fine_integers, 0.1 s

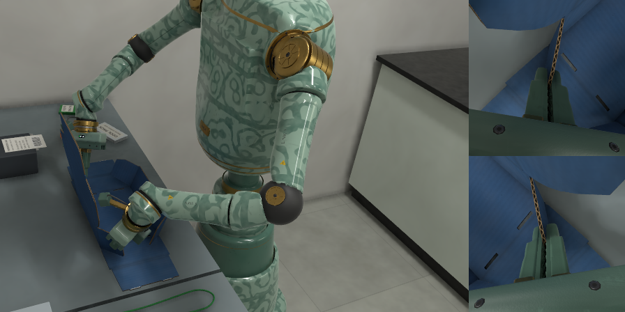R 443 -157 49, 21 45 -87, 81 -58 -11, 2. L 437 159 50, 22 -45 -87, -79 -60 11, 2. Base. Camera 731 1132 945, -44 -73 -52, -88 45 12
44270,-15731,4916,-24739,-12220,-5662,225,43688,15919,4985,24882,-11926,5765,220,0,0,0

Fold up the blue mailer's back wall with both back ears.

43172,-14504,4725,-27216,-8957,-5278,0,42565,14701,4995,27406,-8558,5460,0,7,16,2
